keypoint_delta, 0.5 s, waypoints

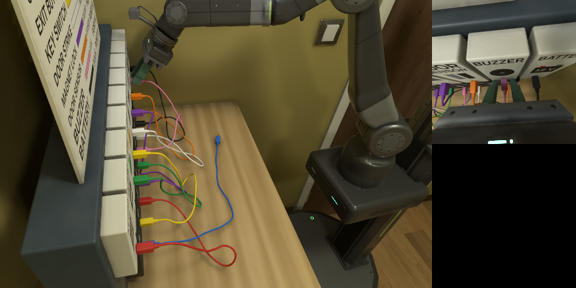R -187 444 726, -57 81 -14, -22 1 98, 28. Camera 643, 5 68 73, 100 -7 0

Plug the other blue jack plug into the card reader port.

R531482494493499511502499513
